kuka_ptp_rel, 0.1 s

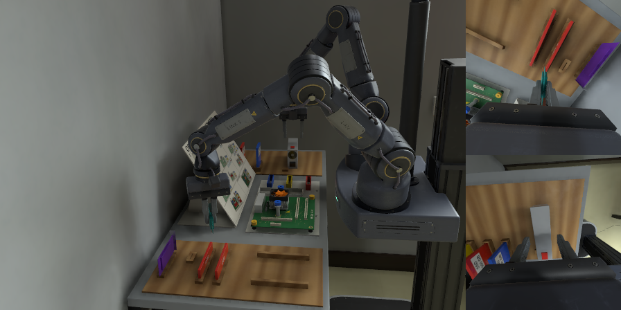R joints -9 16 -46 115 -7 42 -122, 334 -405 117, 0 0 -100, -100 -2 0, 56. L joints 18 39 15 85 -35 59 -57, 528 299 105, 0 0 -100, 94 35 0, 9. Torso joints 498. Base. Camera 257 1326 679, 18 -92 -35, -98 -17 -5

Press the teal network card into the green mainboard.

R: PTP_REL {A1 -0.15, A2 -0.16, A3 -0.08, A4 -0.08, A5 -0.12, A6 0.24, A7 0.10}
L: PTP_REL {A1 -1.92, A2 -2.15, A3 -1.21, A4 4.01, A5 1.25, A6 -1.37, A7 8.41}
L: GRIP(0.0)
SET_torso({t1 -1.2})
